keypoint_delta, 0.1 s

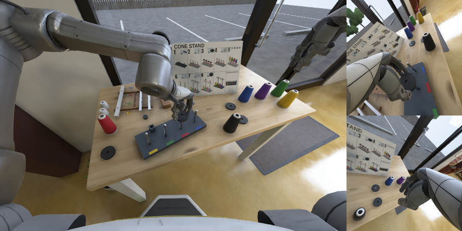R 373 155 343, 0 100 0, 49 0 87, 16, tips 16 35 135, 26 67 136, 7 67 135, -11 43 72. L 37 350 326, 1 100 1, -66 1 -75, 52, tips 12 -13 134, 26 -81 136, 7 -82 135, -11 -45 63. Base. Camera 476, 0 74 67, 100 0 0

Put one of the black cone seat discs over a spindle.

R500500500502500504497500496t500500500i500500500m500500499r500500500 L500502501510500511490500488t498494500i500504500m500502499r500500500
